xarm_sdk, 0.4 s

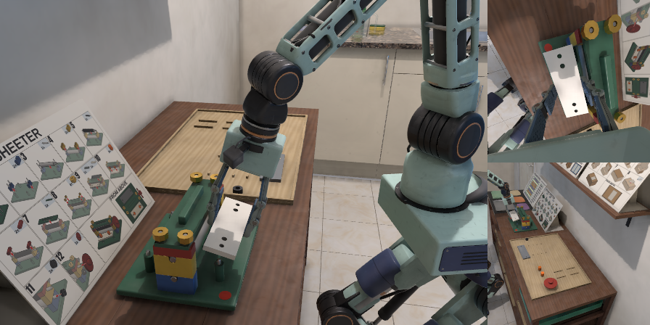R 468 90 114, 25 -8 -96, 92 -28 26, 57. Base. Camera 503 747 548, -8 -90 -44, -100 9 -1
arm.set_servo_cartesian([468.0, 89.6, 114.5, 164.7, 0.2, 73.3])
arm.set_gripper_position(350)
base.move(0.0, 0.0, 0.0)

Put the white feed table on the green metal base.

arm.set_servo_cartesian([468.0, 89.6, 104.5, 164.6, 0.0, 73.3])
arm.set_gripper_position(272)
base.move(-0.1, -0.1, 0.0)
